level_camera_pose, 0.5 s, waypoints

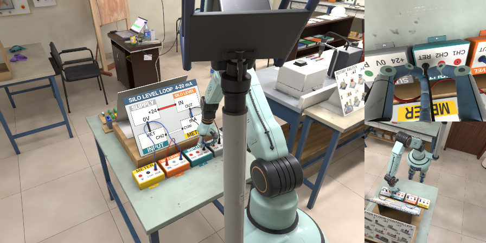R 98 835 1062, -7 100 -1, -99 -6 10, 12, tips 0 -14 132, 12 6 130, -12 7 130. Base. Camera 907, -1 54 84, 100 2 0
R524709515493600499401494510012t500500500i500500500m500500500 B500500500

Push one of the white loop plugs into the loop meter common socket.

R534696511485599501402485510030t500490501i508505502m492505502
